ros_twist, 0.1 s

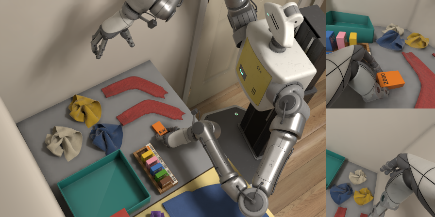R 677 -80 484, 0 0 -100, 100 0 0, 104, tips 9 -10 133, 25 112 135, 7 113 135, -11 113 131. L 525 46 18, 21 -66 -72, -95 -30 -1, 22, tips 14 -22 134, 16 -74 135, 7 -47 72, -11 -44 65. Base. Camera 873 760 1504, -22 -47 -85, -94 34 6

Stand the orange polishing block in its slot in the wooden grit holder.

right_twist: {linear: {x: 0.000, y: 0.000, z: 0.000}, angular: {x: 0.00, y: 0.00, z: 0.00}}
right_gripper: {position: 0.104}
right_thumb: {thumb_x: 0.000, thumb_y: 0.000, thumb_z: 0.000}
right_index: {index_x: 0.000, index_y: 0.000, index_z: 0.000}
right_middle: {middle_x: 0.000, middle_y: 0.000, middle_z: 0.000}
right_ring: {ring_x: 0.000, ring_y: 0.000, ring_z: 0.000}
left_twist: {linear: {x: -0.006, y: 0.000, z: 0.040}, angular: {x: 0.06, y: 0.01, z: 0.00}}
left_gripper: {position: 0.007}
left_thumb: {thumb_x: 0.000, thumb_y: 0.000, thumb_z: 0.000}
left_index: {index_x: 0.000, index_y: 0.000, index_z: 0.000}
left_middle: {middle_x: 0.000, middle_y: 0.000, middle_z: -0.010}
left_ring: {ring_x: 0.000, ring_y: -0.002, ring_z: -0.010}
cmd_vel: {linear: {x: 0.000, y: 0.000}, angular: {z: 0.00}}
